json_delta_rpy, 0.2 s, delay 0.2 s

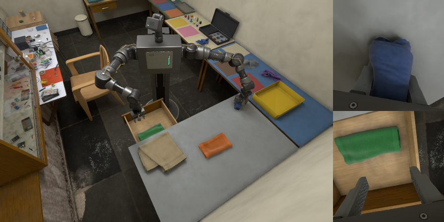R 526 -183 912, 0 0 -100, 45 -89 0, 66. L 325 746 775, 0 0 -100, -48 -88 0, 35. Base. Camera 1220 -4 2038, -56 3 -83, 5 100 1

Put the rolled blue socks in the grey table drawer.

{"left": {"grip": 0.27}}
